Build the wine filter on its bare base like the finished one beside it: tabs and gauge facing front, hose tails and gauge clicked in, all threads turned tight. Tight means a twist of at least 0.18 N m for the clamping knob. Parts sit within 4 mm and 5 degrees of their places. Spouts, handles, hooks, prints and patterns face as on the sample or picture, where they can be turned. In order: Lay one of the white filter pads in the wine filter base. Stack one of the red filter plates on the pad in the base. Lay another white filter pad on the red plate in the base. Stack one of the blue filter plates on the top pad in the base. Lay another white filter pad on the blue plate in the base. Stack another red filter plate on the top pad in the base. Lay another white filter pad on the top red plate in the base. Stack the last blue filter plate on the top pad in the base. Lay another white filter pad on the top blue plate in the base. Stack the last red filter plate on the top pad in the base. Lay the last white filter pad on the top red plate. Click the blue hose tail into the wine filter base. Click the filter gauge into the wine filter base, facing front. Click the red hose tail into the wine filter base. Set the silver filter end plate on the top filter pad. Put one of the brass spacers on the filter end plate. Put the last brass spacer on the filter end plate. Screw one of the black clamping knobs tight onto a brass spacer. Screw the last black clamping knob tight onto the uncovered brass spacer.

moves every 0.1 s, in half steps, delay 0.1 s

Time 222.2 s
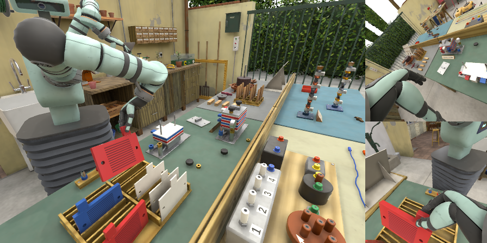C526 R454564374495567426421543545006t513528606i519547607m502546607e429499348 L420521480498600501415499447080t513510603i518411604m503410605e370455533

R520506603483504467500
R523514606483504467500
R525520607483504467500
R525524607482502469500
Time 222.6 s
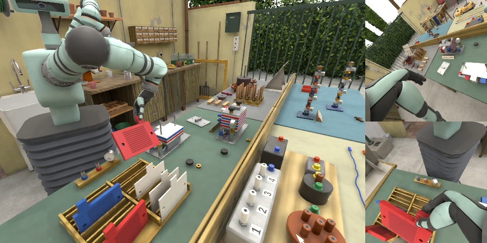C526 R459566397508556418436567539006t513528606i519547607m502546607e445503359 L420521481498600501415499447080t513510603i518411604m503410605e370455533

R526526606479498469500
R526530606479496469500
R525532607479496469500
R522532607478494471500
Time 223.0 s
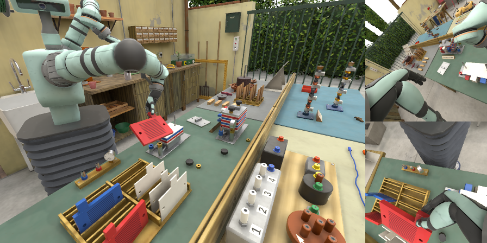C526 R467573422521536409456587523006t513528606i519547607m502546607e465511390 L420521481498600501415499447080t513510603i518411604m503410605e370455533

R520534606478490473500
R518534606481488473500
R515532607482488472500e490516651
R508528609482486472500e472510654
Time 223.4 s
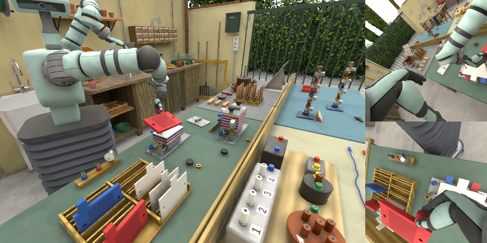C526 R472580445533515407473596506006t513528606i519547607m502546607e467516423 L420521481498600501415499447080t513510603i518411604m503410605e370455533

R501522611484486473500e456516649
R489512609489486475500e447518628
R479504600494488476500e442514606
R477496574498492480500e451506577
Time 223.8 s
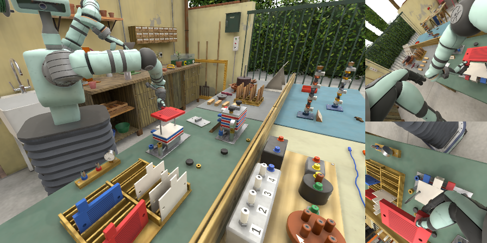C526 R472583468542498409492600494006t513528606i519547607m502546607e457519451 L420521481498600501415499447080t513510603i518411604m503410605e370455533

R480494546502494488500e467498545
R489494519e482498527
R496496505
R498498499501500498500
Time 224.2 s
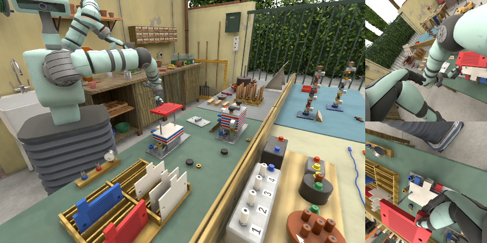C526 R469582475544497410497600495006t513528606i519547607m502546607e452518457 L419521481498600501415499447080t513510603i518411604m503410605e370455533

hold
hold
R497512500
R496528499502500501500
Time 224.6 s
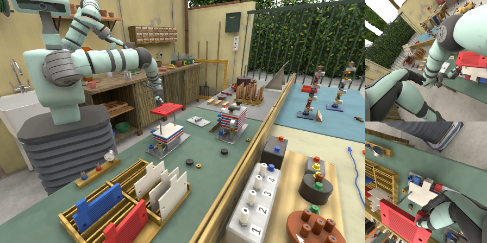C526 R469584475544497410498600495006t513528606i519547607m502546607e452519457 L420521481498600501415499447080t513510603i518411604m503410605e370455533

R496528499503500503500
R498520499
R498510499503500500500
hold
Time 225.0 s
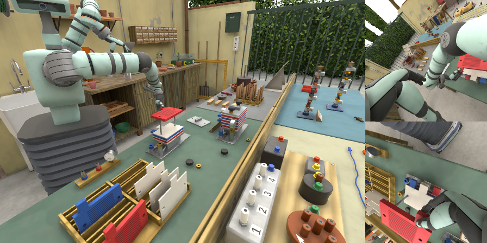C526 R469589475544499410496600497006t513528606i519547607m502546607e452523457 L420521481498600501415499447080t513510603i518411604m503410605e370455533

hold
hold
hold
R498500499
R498508499
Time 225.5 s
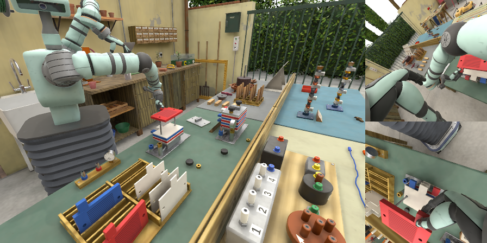C526 R469589475544499410496600498006t513528606i519547607m502546607e452523457 L420521481498600501415499447080t513510603i518411604m503410605e370455533

R498516499
R498526499
R497536497
R497544497502500504500
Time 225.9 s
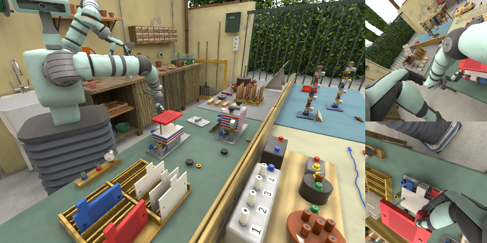C526 R469596475544499410496600497006t513528606i519547607m502546607e451529458 L420521481498600501415499447080t513510603i518411604m503410605e370455533

R498548499505500507500
R498540499506500508500
R498528499507500511500
R498516499507498511500
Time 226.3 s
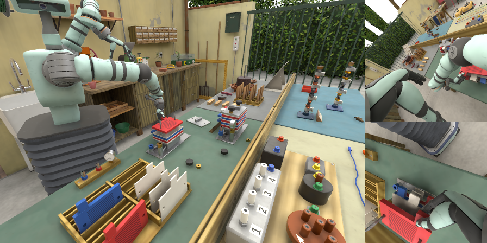C526 R469604475544504410491600501006t513528606i519547607m502546607e450535457 L420521481498600501415499447080t513510603i518411604m503410605e370455533

R498510499506498508500
hold
hold
hold
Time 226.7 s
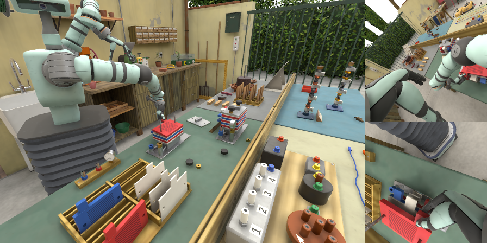C526 R469607475544510411486599504006t513528606i519547607m502546607e451537456 L420521481498600501415499447080t513510603i518411604m503410605e370455533

R497494500t499504499i499493498m501494497
R496492499t501500500i500499500m500499500
R494492500t500499500i500501500m500501500
R492492504t500500499i500503500m500502500
R486494507t500500499i500503499m500503499
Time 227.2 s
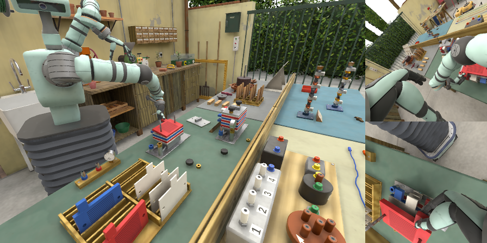C526 R469606475544510411486599504010t513525606i519548607m502547608e451536456 L420521481498600501415499447080t513510603i518411604m503410605e370455533

R481500510t500499499i500503499m500503499
R478508513t500495499i500507499m501508499
R476512513t500491499i499510500m501511499
R470510517i499510500m501510499
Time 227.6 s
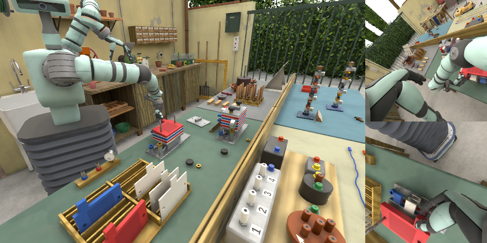C526 R466607477544510411486599504015t513524605i519551606m502551607e449537458 L419521481498600501415499447080t513510603i518411604m503410605e370455533

R466504518502500501500t500496500m501506499
R463492510508502509500t500499500
R465480494516502519500
R476468469521504525500
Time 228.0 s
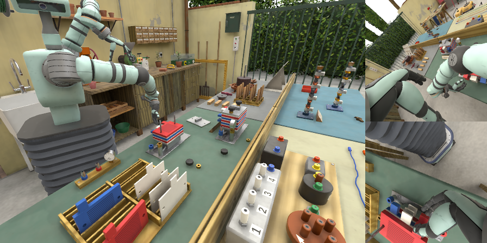C526 R458608481543513411483598506031t513517605i518561606m503561605e447538460 L419521481498600501415499447080t513510603i518411604m503410605e370455533

R485460446522508529500i500499500
R494456427522510529500e568478385
R500454416524510528500e560484367
R503454406524510528500
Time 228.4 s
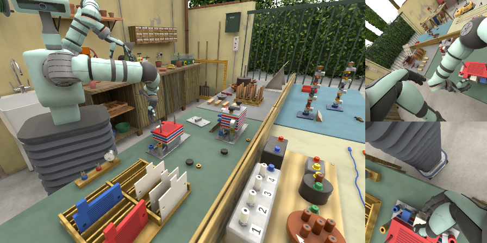C526 R454600469533539414462589526031t513517605i518560606m503561605e464531433 L420521481498600501415499447080t513510603i518411604m503410605e370455533

R507456399522510527500
R508458394523508525500
R511460391523506525500
R512462390523504525500
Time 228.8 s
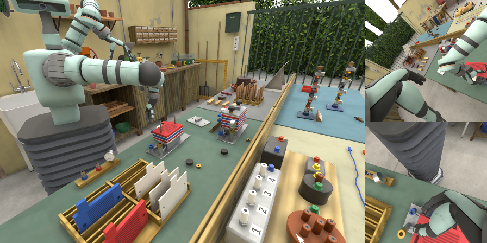C526 R456592447519560422448573544031t513517605i518560606m503561605e467526399 L420521481498600501415499447080t513510603i518411604m503410605e370455533

R513466388523502522500
R513470388523500519500
R515474389523498519500
R516478391524496518500
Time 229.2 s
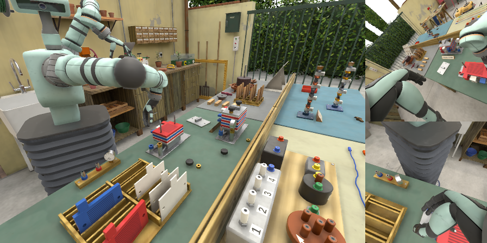C526 R458587426508574434439556556031t513517605i518560606m503561605e460520375 L420521480498600501415499447080t513510603i518411604m503410605e370455533

R516482388524494518500
R516486388524492518500
R518490389526490516500
R519496391526486516500
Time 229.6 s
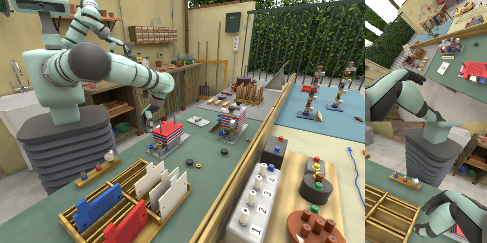C526 R463584398498588453429532563031t513517605i518560606m503561605e440507353 L420521480498600501415499447080t513510603i518411604m503410605e370455533

R518504392526484516500
R517516399524484518500
R517526412524486518500
R509528442518490513500
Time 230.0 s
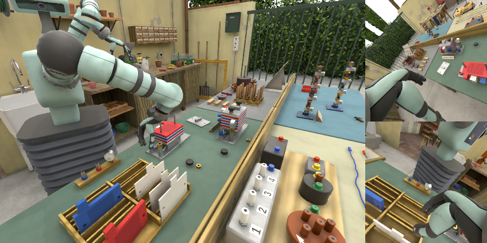C526 R467587376490595472420509559031t513517605i518560606m503561605e436506350 L420521480498600501415499447080t513510603i518411604m503410605e370455533

R502524473511494509500
R499514492503496505500
hold
hold
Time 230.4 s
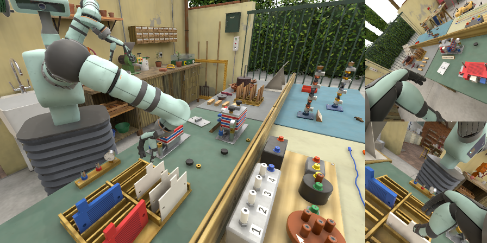C526 R468592370485597479418500557031t513517605i518560606m503561605e438509351 L420521480498600501415499447080t513510603i518411604m503410605e370455533

hold
R497508503t500504500i500496500m500497500
R497522503t500506500i500494500m500495500
R499532502m500495500
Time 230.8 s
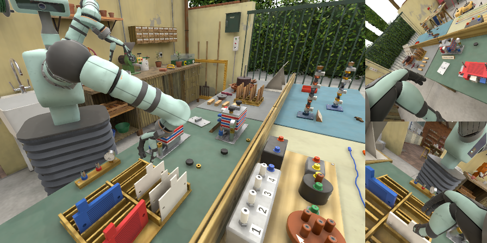C526 R468593370486597478417500556028t513519605i518559606m503560605e439511351 L420521481498600501415499447080t513510603i518411604m503410605e370455533

R499538502t500505499i500496499m500498500
R499534502500500500500t501516495i500489496m500495498
R497526503t500501500i500500499m500498500
R496512502i500503501
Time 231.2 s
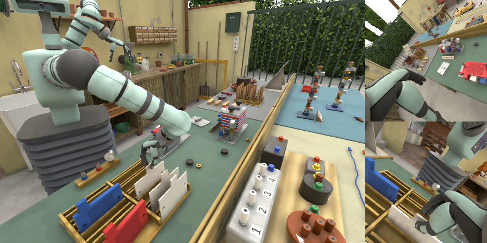C526 R468601370485596478417500556015t513526604i518552605m503556605e441514352 L420521480498600501415499447080t513510603i518411604m503410605e370455533

hold
R497496500
hold
hold
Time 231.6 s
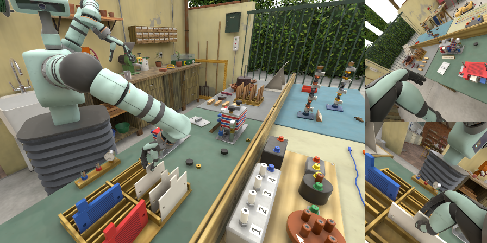C526 R468603370485597478417500556017t513525605i518555606m503555605e442516353 L420521480498600501415499447080t513510603i518411604m503410605e370455533

hold
hold
Rt501507500i500494500m500494500
Rt501510500i500491500m500491500
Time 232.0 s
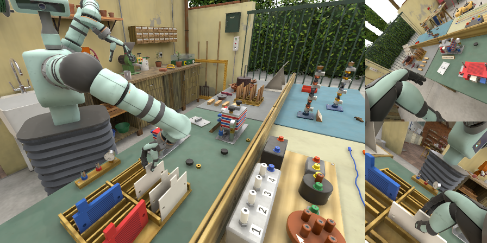C526 R468603370485597478417500556018t513525605i518555606m503554605e442516353 L420521481498600501415499447080t513510603i518411604m503410605e370455533

hold
Rt500506499
Rt500503499
Rt500504498i500497499m500498499
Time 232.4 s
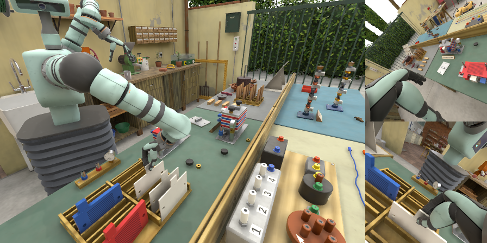C526 R468603370485597478417500556001t513533604i518547606m503547606e442516353 L420521480498600501415499447080t513510603i518411604m503410605e370455533

Rt500506498i500496499m501497499
Rt500507497i500495498m501496498
Rt500509497m501495498
Rt499510496i500495497
Rt499511496i499495497m499495497
hold
R497494500
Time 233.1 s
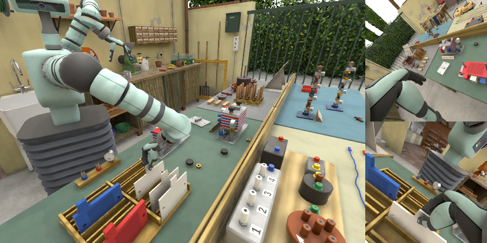C526 R468603370485597478417500556000t513534604i518546605m503546605e442516353 L420521481498600501415499447080t513510603i518411604m503410605e370455533

R497480500
R497460503
R499436510495502490500
R505420522491506479500
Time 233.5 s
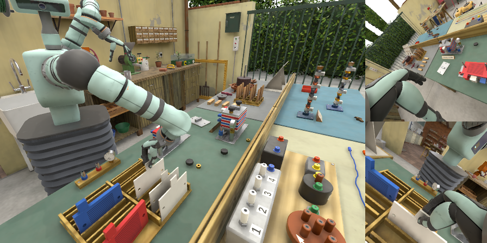C526 R468597371486597478417501556000t512534604i517546604m503546605e439510351 L420521480498600501415499447080t513510603i518411604m503410605e370455533

R516422550489512470500
R525434576488518464500
R532442590490524463500
R534450594493528465500
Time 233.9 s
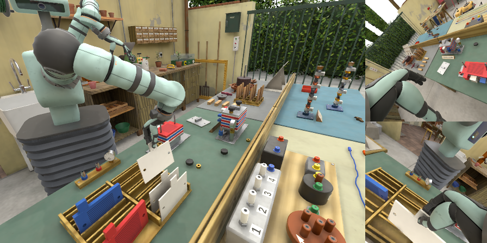C526 R474581383507595469427526563000t512534604i517546605m503546605e434503350 L419521481498600501415499447080t513510603i518411604m503410605e370455533

R531456597495530469500
R527460601492530472500
R522466605488528474500e550516537
R518474606484526473500e563520553
